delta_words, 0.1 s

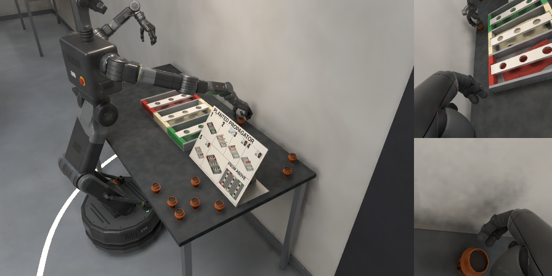R 207 1104 1730, 0 100 0, 100 0 5, 52, tips 15 13 124, 24 80 125, 6 80 125, -10 40 66, -21 39 60. L -380 824 2203, 0 100 -1, -81 0 58, 72, tips 15 -3 124, 24 -90 126, 6 -90 125, -10 -40 66, -21 -39 60. Base. Camera 1157, 0 59 81, 100 -1 0

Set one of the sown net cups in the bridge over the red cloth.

R down 4 open 1t500500500i500500500m500500500r500500499l500500500 L right 0 close 1t500500500i500499500m500499500r500500500l500500500 B500500500
